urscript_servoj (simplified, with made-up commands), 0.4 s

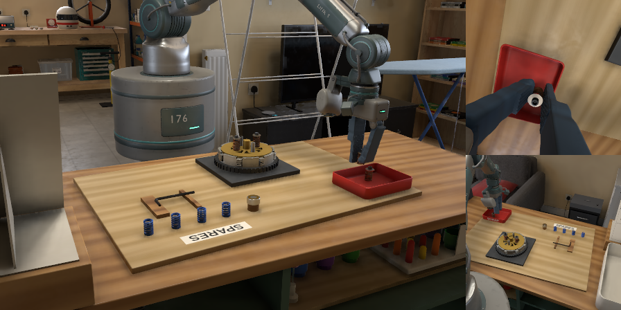R joints -18 62 66 -1 51 -72, 697 217 78, 1 0 -100, -100 -1 -1, 17. Torso joints 249. Base. Camera 1462 -563 431, -82 47 -32, 49 87 1
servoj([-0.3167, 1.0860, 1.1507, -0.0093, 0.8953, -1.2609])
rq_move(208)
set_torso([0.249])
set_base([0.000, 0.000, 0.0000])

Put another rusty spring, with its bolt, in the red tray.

servoj([-0.3152, 1.1535, 1.1330, 0.0004, 0.8430, -1.2605])
rq_move(255)
